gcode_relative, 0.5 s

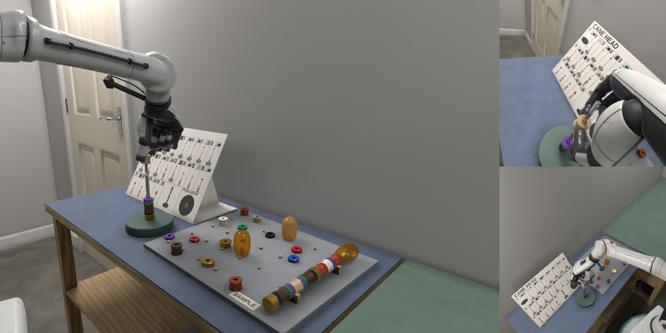R 521 284 206, -21 14 -97, 59 81 -1, 11, tips 25 43 154, 25 86 156, 9 64 89, -15 61 79, -31 59 72. Base. Camera 220 -689 429, 54 80 -24, 83 -56 0

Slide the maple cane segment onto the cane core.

G91 G1 X-0.6 Y0.2 Z-90.3 A0.4 B0.4 C0.0 S0.0
